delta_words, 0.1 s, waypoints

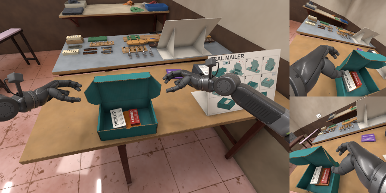R 104 378 471, -86 51 -2, -3 -2 100, 54, tips 15 14 124, 24 87 125, 6 80 125, -10 40 66, -22 39 60. L -265 379 412, 82 51 25, 28 2 -96, 56, tips 15 -13 124, 24 -87 126, 6 -81 125, -10 -40 66, -21 -39 59. Base. Head -10 40. Camera 1357, 1 69 72, 100 -1 0

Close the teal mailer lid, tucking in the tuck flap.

R left 2 up 1 away 9 tipaway 1 ccw 7 tipright 3 close 2t500500500i500493500m500500500r500501500l500500500 L up 1 away 9 tipnear 1 cw 7 tipleft 3 close 3t500500500i500507500m500500500r500499500l500500500 B499500500 E501500
